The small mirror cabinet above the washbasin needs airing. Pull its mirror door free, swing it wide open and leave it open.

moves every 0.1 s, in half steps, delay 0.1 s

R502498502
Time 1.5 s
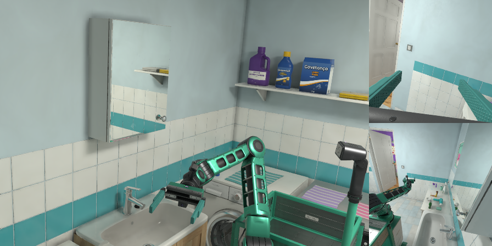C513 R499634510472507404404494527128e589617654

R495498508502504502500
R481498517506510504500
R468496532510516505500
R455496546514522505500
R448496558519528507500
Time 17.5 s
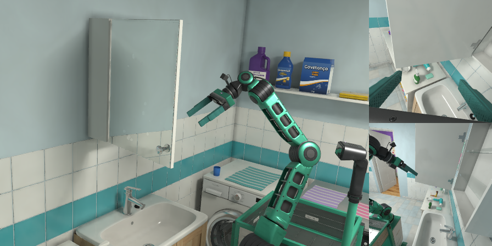C513 R515580622424560477466492594128e638607618

hold
hold
hold
hold
hold
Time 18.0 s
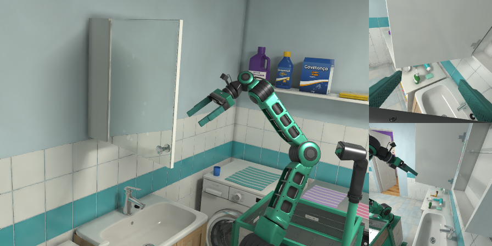C513 R515580622424560477466492594128e638607618

done
